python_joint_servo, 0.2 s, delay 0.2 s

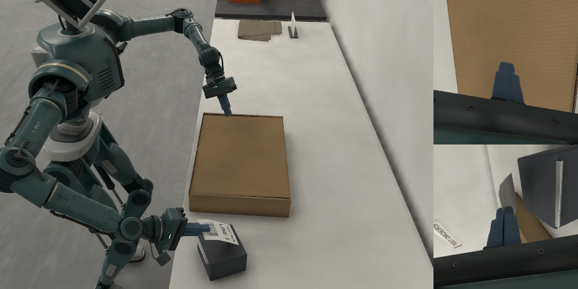R joints 79 93 -113 94 -153 -22 -40, 482 -475 953, 86 36 -36, -32 -15 -93, 0. L joints 88 35 -94 103 73 -59 -36, 520 50 986, 36 -34 -87, -86 24 -45, 0. Torso joints 427. Base. Camera 556 -1205 1811, -5 79 -61, 100 7 1
right.servo_j([1.384, 1.617, -1.972, 1.642, -2.667, -0.392, -0.694])
right.gripper.move(0.000)
left.servo_j([1.539, 0.611, -1.644, 1.797, 1.279, -1.024, -0.636])
left.gripper.move(0.000)
torso.move(0.427)
base.move(0.000, 0.000, 0.000)

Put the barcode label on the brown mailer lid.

right.servo_j([1.389, 1.631, -1.937, 1.679, -2.717, -0.347, -0.635])
